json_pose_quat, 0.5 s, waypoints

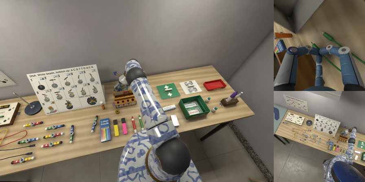R 623 127 25, -20 53 -82, 30 -77 -57, 4, tips 0 -11 132, 9 4 132, -9 5 132. Base. Head -14 53. Camera 12 133 812, 58 -15 -80, -24 -97 0
{"arm": {"position": [0.623, 0.127, 0.025], "rotation": [0.293, -0.938, -0.177, 0.052], "gripper": 0.004, "thumb": [0.000, -0.011, 0.132], "index": [0.009, 0.004, 0.132], "middle": [-0.009, 0.005, 0.132]}, "base": [0.000, 0.000, 0.000], "head": [-0.245, 0.924]}

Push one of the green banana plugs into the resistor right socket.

{"arm": {"position": [0.622, 0.127, 0.049], "rotation": [0.293, -0.938, -0.177, 0.053], "gripper": 0.000, "thumb": [0.000, -0.009, 0.132], "index": [0.006, 0.003, 0.131], "middle": [-0.006, 0.004, 0.131]}, "head": [-0.246, 0.922]}
